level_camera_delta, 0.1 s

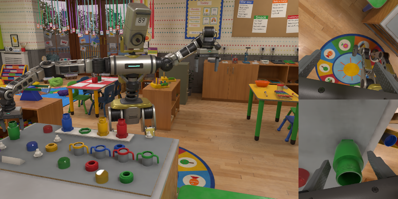R -745 503 1203, -5 98 17, -97 0 -25, 78. L 329 201 1356, 0 100 0, -98 0 -21, 110. Base. Camera 571, 0 27 96, 100 0 0

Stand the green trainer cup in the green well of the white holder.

R500502500500500500500 L500500500 B500500500
